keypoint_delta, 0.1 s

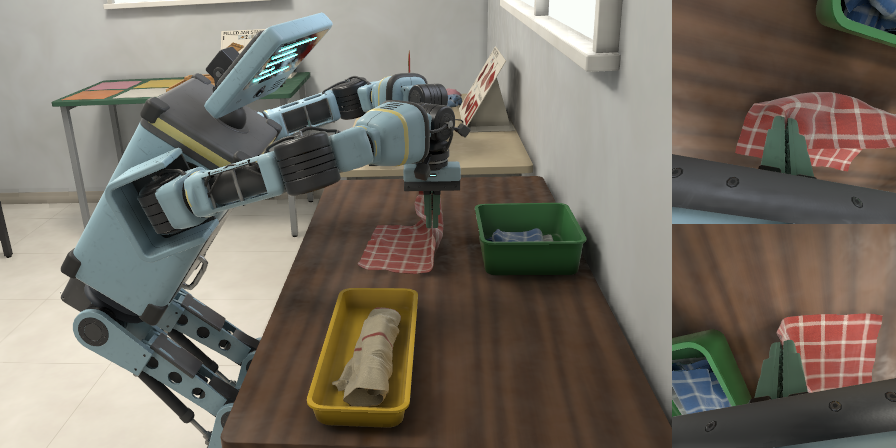R 167 525 1371, 0 100 0, -99 0 11, 2. L 191 531 1610, -2 99 -17, -12 -17 -98, 2. Base. Camera 645, -2 35 93, 100 6 0

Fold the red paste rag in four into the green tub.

R514510499505500499496500500 L513511499500499495501501504 B500500500
